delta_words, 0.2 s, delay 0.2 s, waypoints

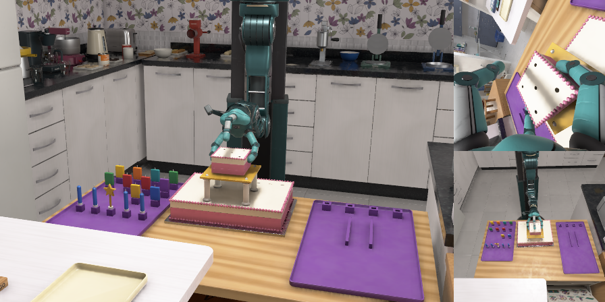R 13 448 1468, -17 52 -84, 19 85 48, 99, tips 0 -56 153, 51 30 152, -51 29 152. Base. Camera 653, 0 29 96, 100 -1 0

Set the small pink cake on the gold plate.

R down 9 close 14t500499500i462478491m538478492 B500500500
